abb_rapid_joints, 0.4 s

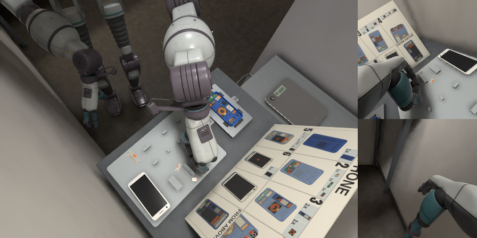R joints -12 12 -29 105 -38 -66 78, 338 -122 573, 1 1 -100, 82 -57 0, 119, tips 21 -14 152, 30 130 154, 6 130 154. L joints 34 15 -20 98 7 -79 32, 738 144 866, 1 -8 -100, -99 -15 0, 0, tips 24 -44 133, 27 -71 135, 9 -55 79. Torso joints 549. Base. Camera 832 25 1482, -33 19 -93, 38 92 5
T_ROB_R: MoveAbsJ [-11.6,12.5,-29.0,104.8,-37.6,-66.3,77.7], vmax, fine, tool0;
T_ROB_R: g_MoveTo 119.0;
T_ROB_R: Set_thumb [21.3,-13.6,151.9];
T_ROB_R: Set_index [29.9,129.6,153.6];
T_ROB_R: Set_middle [5.8,130.3,154.5];
T_ROB_L: MoveAbsJ [33.5,14.6,-20.2,97.9,6.7,-79.1,31.8], vmax, fine, tool0;
T_ROB_L: g_MoveTo 0.0;
T_ROB_L: Set_thumb [24.5,-44.2,133.3];
T_ROB_L: Set_index [27.3,-71.1,135.2];
T_ROB_L: Set_middle [8.8,-55.2,78.9];
Set_torso [548.8];
Set_base [0.0,0.0,0.0];

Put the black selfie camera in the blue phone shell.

T_ROB_R: MoveAbsJ [-11.6,12.5,-29.0,104.7,-37.6,-66.3,77.8], vmax, fine, tool0;
T_ROB_R: Set_thumb [21.2,-13.5,151.9];
T_ROB_R: Set_index [30.0,129.5,153.6];
T_ROB_R: Set_middle [5.7,130.2,154.5];
T_ROB_L: MoveAbsJ [33.0,27.5,-17.6,98.0,36.7,-72.4,3.4], vmax, fine, tool0;
T_ROB_L: Set_thumb [25.4,-50.1,130.8];
T_ROB_L: Set_index [28.3,-65.2,132.6];
T_ROB_L: Set_middle [8.8,-55.5,78.1];
Set_base [0.1,-0.1,0.0];
